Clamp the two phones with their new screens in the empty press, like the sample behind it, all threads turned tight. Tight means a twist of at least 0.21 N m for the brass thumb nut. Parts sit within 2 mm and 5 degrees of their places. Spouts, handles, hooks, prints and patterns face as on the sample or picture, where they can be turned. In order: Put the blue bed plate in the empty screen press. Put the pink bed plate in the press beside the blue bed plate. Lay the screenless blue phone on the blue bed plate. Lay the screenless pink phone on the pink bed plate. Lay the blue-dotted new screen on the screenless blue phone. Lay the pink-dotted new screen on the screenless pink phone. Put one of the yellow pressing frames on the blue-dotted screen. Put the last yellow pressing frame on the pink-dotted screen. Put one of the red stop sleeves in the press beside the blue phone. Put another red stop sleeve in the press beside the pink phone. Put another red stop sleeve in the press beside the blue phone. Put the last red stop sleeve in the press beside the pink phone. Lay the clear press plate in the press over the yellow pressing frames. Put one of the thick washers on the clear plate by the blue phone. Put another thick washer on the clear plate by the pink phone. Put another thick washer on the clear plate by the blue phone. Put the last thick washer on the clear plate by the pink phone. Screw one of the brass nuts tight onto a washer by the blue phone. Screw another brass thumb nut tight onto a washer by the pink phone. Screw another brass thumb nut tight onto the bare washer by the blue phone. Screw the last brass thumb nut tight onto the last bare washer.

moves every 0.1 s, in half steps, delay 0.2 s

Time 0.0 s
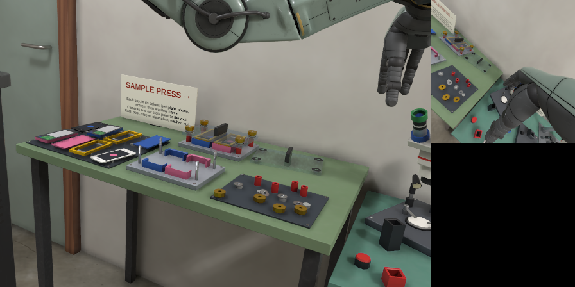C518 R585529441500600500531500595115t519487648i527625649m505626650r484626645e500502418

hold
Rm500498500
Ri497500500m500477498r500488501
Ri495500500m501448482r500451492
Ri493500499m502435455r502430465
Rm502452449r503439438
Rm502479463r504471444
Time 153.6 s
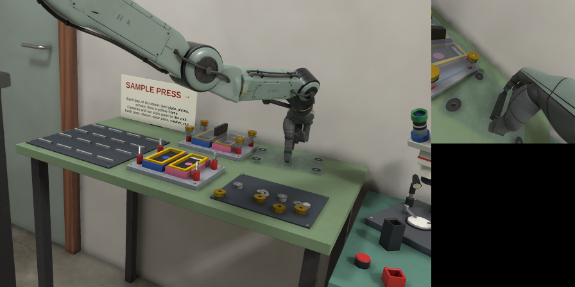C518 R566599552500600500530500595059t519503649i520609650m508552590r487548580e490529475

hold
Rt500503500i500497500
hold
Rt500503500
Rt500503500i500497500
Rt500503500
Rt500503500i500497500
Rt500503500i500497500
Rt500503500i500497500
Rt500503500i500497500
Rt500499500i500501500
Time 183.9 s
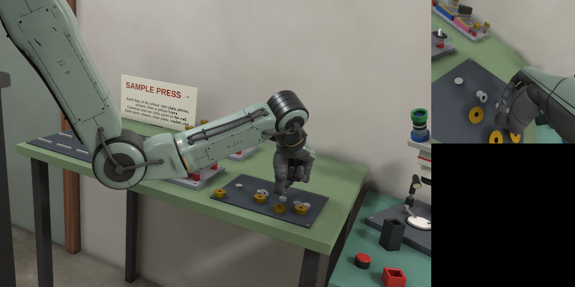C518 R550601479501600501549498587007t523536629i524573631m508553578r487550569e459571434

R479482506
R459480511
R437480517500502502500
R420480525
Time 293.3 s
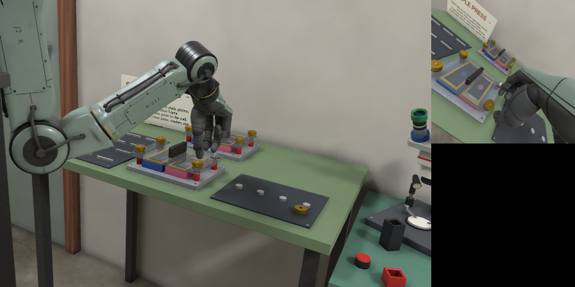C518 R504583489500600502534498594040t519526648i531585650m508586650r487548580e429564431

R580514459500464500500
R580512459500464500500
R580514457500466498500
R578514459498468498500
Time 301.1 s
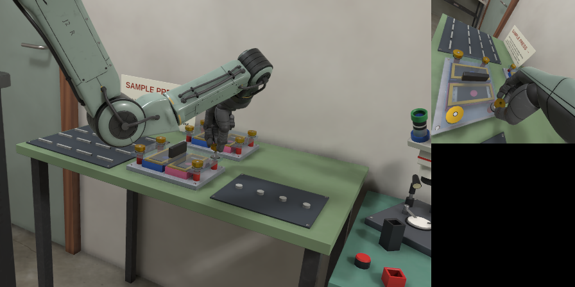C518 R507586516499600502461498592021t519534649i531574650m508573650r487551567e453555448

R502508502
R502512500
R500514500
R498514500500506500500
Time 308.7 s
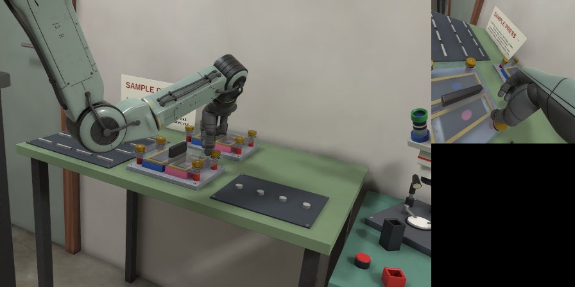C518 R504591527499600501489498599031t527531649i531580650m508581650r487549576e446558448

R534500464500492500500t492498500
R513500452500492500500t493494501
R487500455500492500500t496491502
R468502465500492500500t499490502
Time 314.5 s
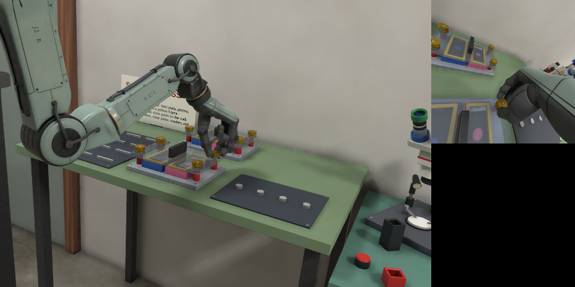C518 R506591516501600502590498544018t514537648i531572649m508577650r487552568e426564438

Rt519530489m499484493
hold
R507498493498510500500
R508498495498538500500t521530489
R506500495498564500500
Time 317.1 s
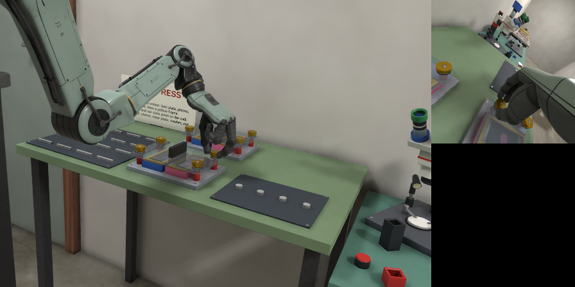C518 R507591516502600499588498453025t517532649i530576650m507576649r487552568e434559456

Rr500499506
Rt501499500m501502500r500499506
R500500500500482500500t500501500r500499506
R500500500500448500500r500498505
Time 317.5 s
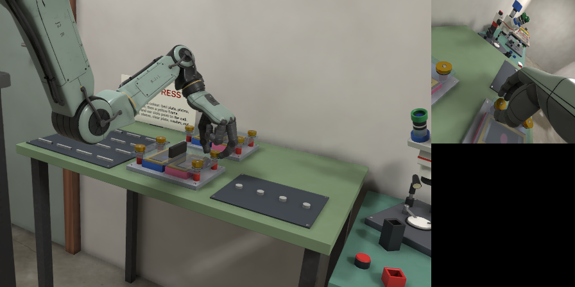C518 R507591516502600499588498452034t519529648i530581650m507582649r487550573e434559457

R500500498500426500500r500498504
R500500496500422500500r500499503
R500500498502422500500
R500500500502428500500
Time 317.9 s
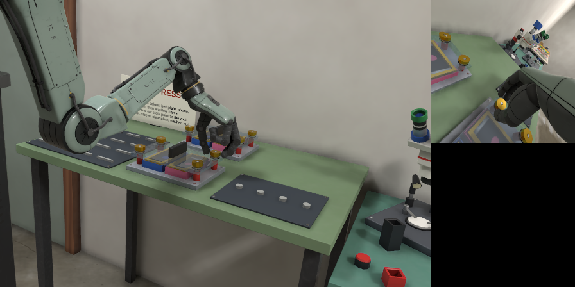C518 R507591516501600499600499492033t519530648i530582650m508582649r487548579e430562449

R500500500502434500500
R500500498502434500500
R500498498502436500500
R500500500502436500500
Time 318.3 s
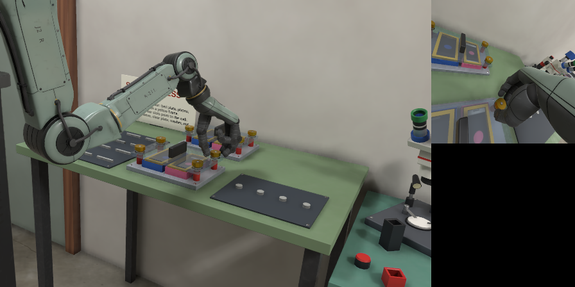C518 R507591516501600500589499545033t519530648i530582650m508582649r487548580e427564439

R500500500502446500500
R502500500500472500500
hold
hold
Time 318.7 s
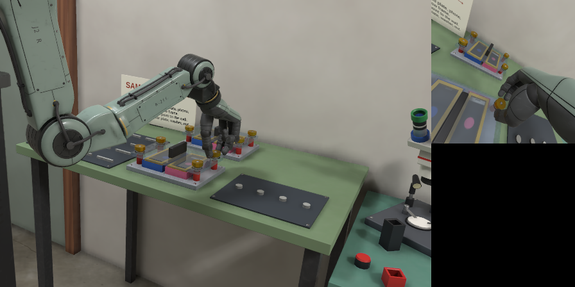C518 R507591516501600501563498578033t519530648i530582650m508582649r487548580e428564437

hold
Rt500503500i500496500m500497500
Rm500496500
Rt500503500i500496500
Rt500503500i500496500m500496500
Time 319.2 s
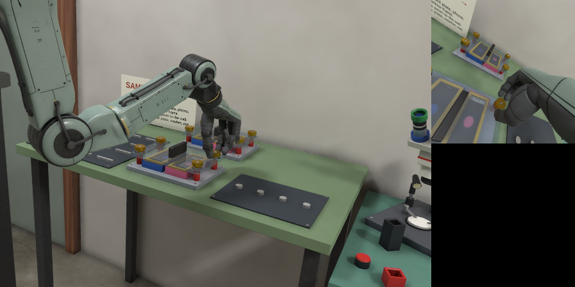C518 R507591516501600501562498579032t519530648i530581650m508581649r487548580e429564437

Ri500496500m500496500
Rt500498500i500496500
Ri500501500m500499500
Rt501509498i499496499m500497499r500500499
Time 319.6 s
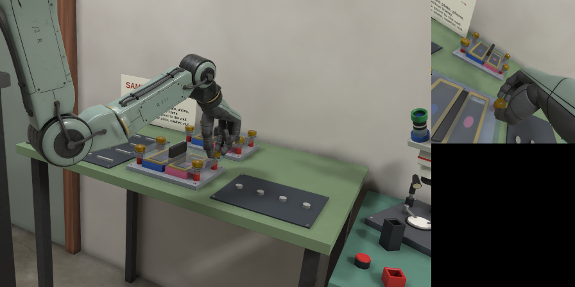C518 R507591516501600501562498578024t519532648i531575650m508575650r487548580e429564437

Rt502520495i499491497m499492497r500500496
Rt503529491i498486495m499488495
Ri498486495r500500496
R500498500t503527491i498486495m500488495r500500497
Rr500500497
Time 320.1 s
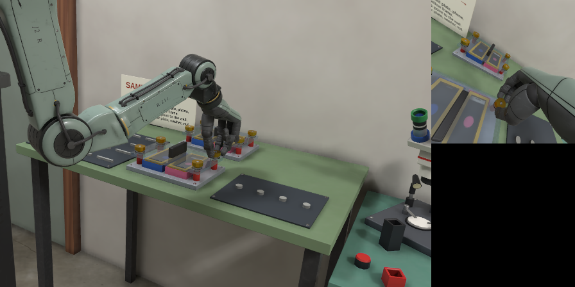C518 R507591515501600501562498578020t520535648i531575650m508574649r487548577e429564437

Rr500500497
Rm499489495r500501497
R498500502500522500500
R498500502500548500500t502526491r500501497
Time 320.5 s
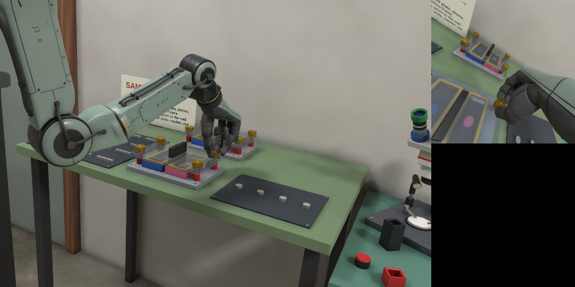C518 R507591515501600501562498578019t520536648i531574649m508573649r487548573e429564437

R500500500500560500500
R500498500500552498500t506526491r500501497
R502498498500526498500
Rt512526492m500487495r500502499
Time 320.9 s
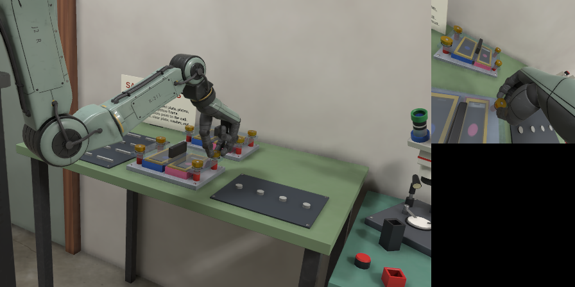C518 R507591516501600501582499557018t514537647i532573649m508574649r487550570e427564437

R502498498500502500500
R502498498t514526492r499501499
hold
R502498498500514500500
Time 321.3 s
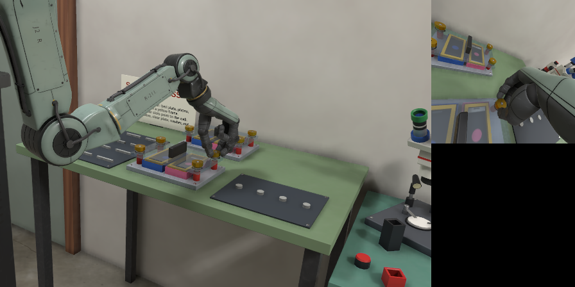C518 R507591516502600501588498547018t513537647i532573649m508574649r487552568e426564438

R502500498500540500500t515527491i496487496
R500500498500560500500
R498498502500560500500
R499498506500536500500t516526491i497484494m499491495
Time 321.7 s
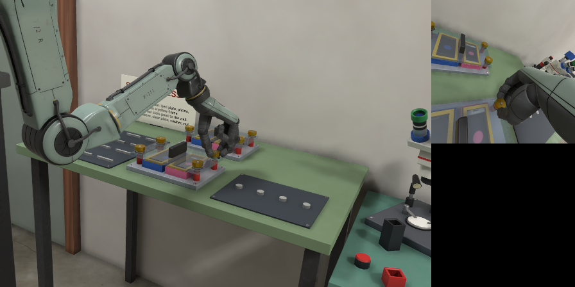C518 R507591515502600501594498534017t513537647i532573649m509573649r486552567e426564439

hold
Rt519526491m499492496
hold
Rt513519495i497489496m500495498
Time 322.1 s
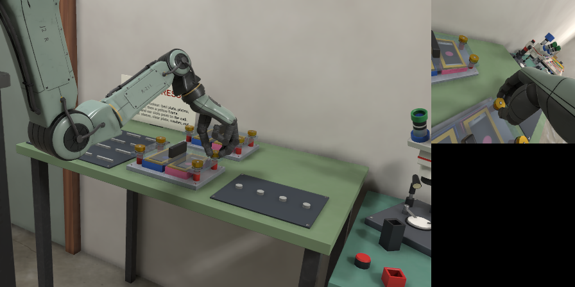C518 R507591515503600501600497507015t511538647i532573650m508570648r486552567e427563443

Rt504505499i499497499m500499499
Rt500499500i500501500m500501500
hold
Rt502499500i500501500m500501500
Rt502499500i500501500
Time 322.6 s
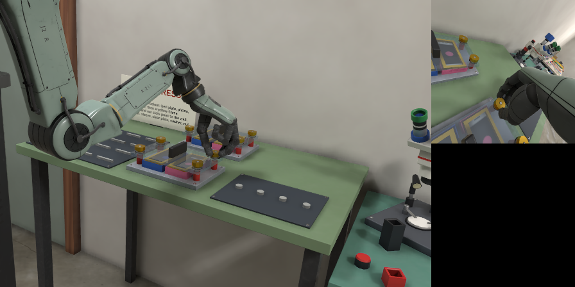C518 R507591515503600501600497507017t510537647i532574650m507571648r486552567e428563443

Rt502497500i500503500m500503500
Rt505493501i499507500m501509501r500498504
Rt509493501m501511501r500499506
Rt509495501m501510501r501499506
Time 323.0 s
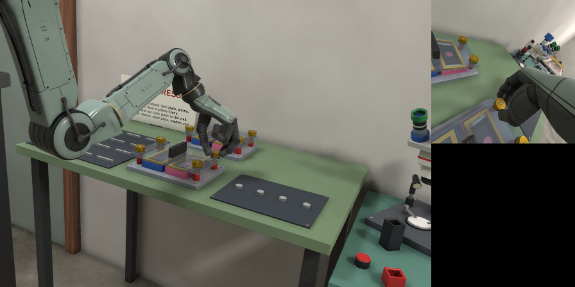C518 R507591515503600501600497506023t510534647i532577650m507574648r486552567e428563443

Rt505499501m500503501r501499507
Rt501501501r500499506
R500496498r500499505
R500482498m500499500r500499503
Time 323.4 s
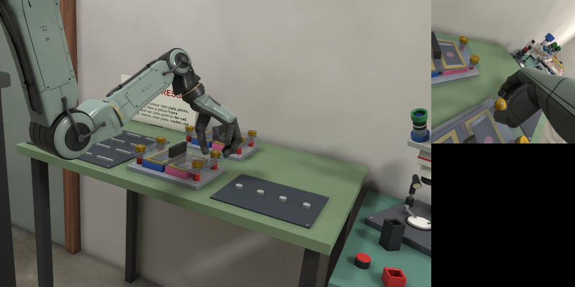C518 R507591516502600501600498507036t519528649i531583650m508584650r487549577e428563443

R500462500t500501500
R500444502
R500434500
R500430500498500502500
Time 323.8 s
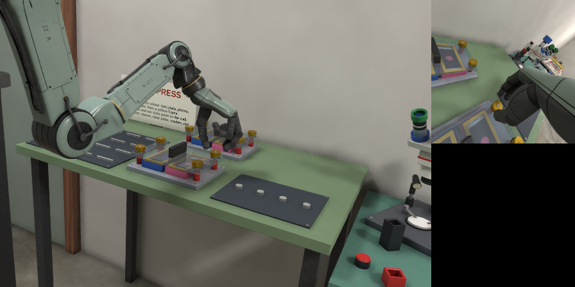C518 R507585516502600501600498507035t519529649i531583650m508583650r487548579e429563444

R500434500
R500446500
R500464500
R500482500
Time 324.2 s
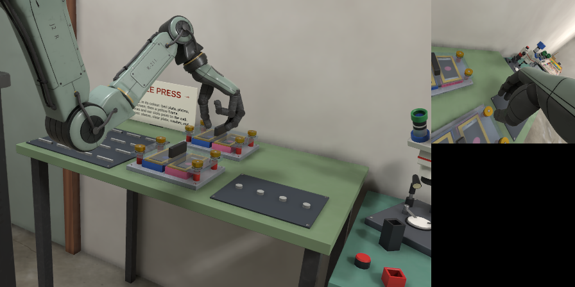C518 R507569516502600500600498507034t519529649i531583650m508583650r487548579e434560452

hold
hold
hold
hold
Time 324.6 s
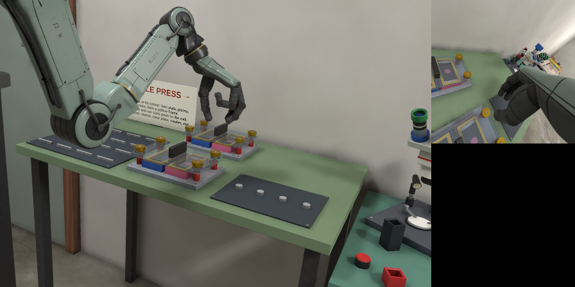C518 R507566515502600500600498507034t519529649i531583650m508583650r487548579e435560453

hold
hold
hold
hold
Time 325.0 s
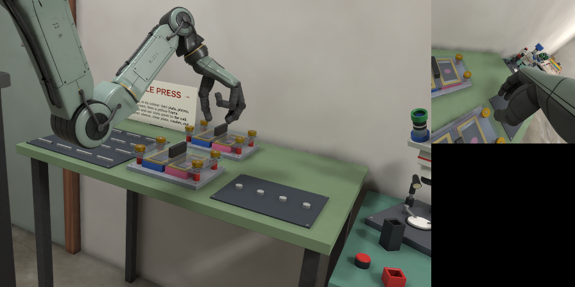C518 R507566515501600500600499507034t519529649i531583650m508583650r487548579e435560453

hold
hold
hold
hold
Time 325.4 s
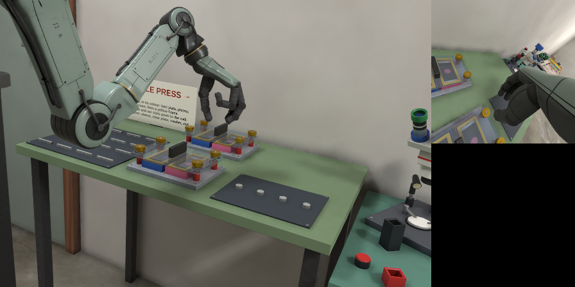C518 R507566516501600500600499507034t519529649i531583650m508583650r487548579e435560453

done
